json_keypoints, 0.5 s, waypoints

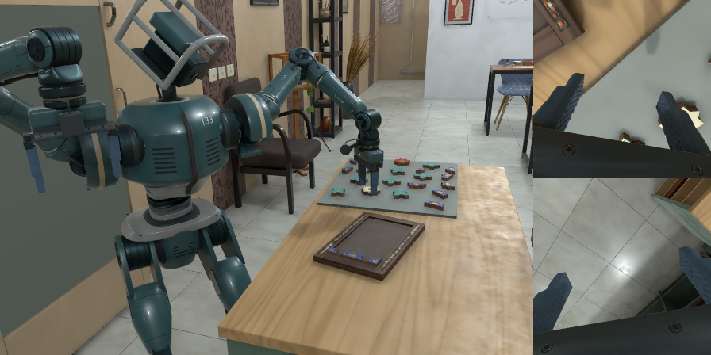R 412 -291 1153, 0 0 -100, 0 100 0, 110. L 178 555 878, 2 1 -100, -96 30 -1, 75. Base. Camera 1202 -369 1384, -83 46 -32, 50 87 -5
{"right": {"points": [412.4, -290.7, 1273.5, 412.4, -355.5, 1153.4, 412.4, -225.5, 1153.5]}, "left": {"points": [176.2, 553.6, 997.7, 132.8, 568.7, 877.1, 223.3, 540.6, 878.3]}, "base": [0.0, 0.0, 0.000]}

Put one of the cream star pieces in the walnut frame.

{"right": {"points": [412.5, -290.7, 1273.7, 412.6, -355.6, 1153.7, 412.6, -225.6, 1153.8]}, "left": {"points": [101.7, 634.6, 982.4, 54.7, 636.2, 862.3, 149.5, 636.2, 862.6]}, "base": [-0.1, -0.1, 0.000]}
